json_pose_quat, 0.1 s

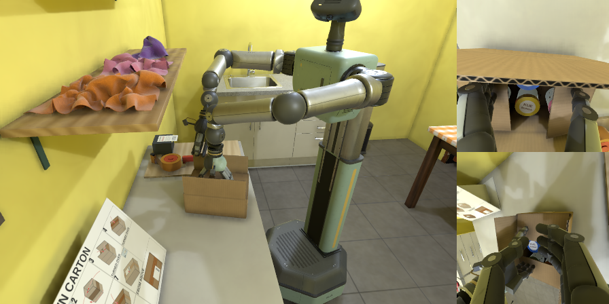R 627 -85 225, 39 33 -86, -39 -79 -47, 12, tips 0 -16 145, 23 14 146, 0 14 147, -23 15 147. L 595 35 123, 5 2 -100, 86 -51 3, 126, tips 0 76 145, 23 -74 147, 0 -74 147, -23 -73 147. Base. Camera 870 862 786, -33 -80 -50, -92 38 -1
{"right": {"position": [0.627, -0.085, 0.225], "rotation": [0.215, -0.934, 0.244, -0.150], "gripper": 0.012, "thumb": [0.000, -0.016, 0.145], "index": [0.023, 0.014, 0.146], "middle": [0.000, 0.014, 0.147], "ring": [-0.023, 0.015, 0.147]}, "left": {"position": [0.595, 0.035, 0.123], "rotation": [0.002, 0.869, 0.494, 0.028], "gripper": 0.126, "thumb": [0.000, 0.076, 0.145], "index": [0.023, -0.074, 0.147], "middle": [0.000, -0.074, 0.147], "ring": [-0.023, -0.073, 0.147]}, "base": [0.000, 0.000, 0.000]}

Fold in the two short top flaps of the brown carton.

{"right": {"position": [0.587, -0.112, 0.237], "rotation": [0.268, -0.923, 0.246, -0.126], "thumb": [0.000, -0.015, 0.145], "middle": [0.000, 0.014, 0.146], "ring": [-0.023, 0.014, 0.147]}, "left": {"position": [0.597, 0.034, 0.115], "rotation": [-0.006, 0.869, 0.494, 0.027], "thumb": [0.000, 0.075, 0.145], "ring": [-0.023, -0.068, 0.149]}}
